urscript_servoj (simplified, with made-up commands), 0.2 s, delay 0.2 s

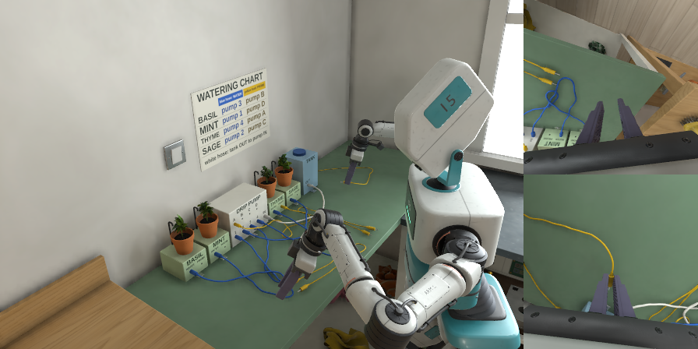R joints 82 110 -77 109 90 -80 4, 326 -577 67, 24 -7 -97, 7 100 -6, 11. L joints 94 56 -77 121 75 -91 62, 496 231 135, 47 0 -88, 1 100 1, 31. Torso joints 270. Base. Camera 329 1154 955, 19 -88 -44, -98 -19 -6
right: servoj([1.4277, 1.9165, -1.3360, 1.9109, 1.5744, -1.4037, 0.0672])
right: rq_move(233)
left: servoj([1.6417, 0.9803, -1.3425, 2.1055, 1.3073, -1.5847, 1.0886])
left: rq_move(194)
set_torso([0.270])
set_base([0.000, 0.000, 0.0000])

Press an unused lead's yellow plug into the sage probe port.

right: servoj([1.3847, 1.6586, -1.2782, 1.9100, 1.4687, -1.4660, 0.5267])
right: rq_move(255)
left: servoj([1.6420, 0.9812, -1.3421, 2.1067, 1.3075, -1.5842, 1.0887])
set_base([0.000, 0.000, 0.0002])
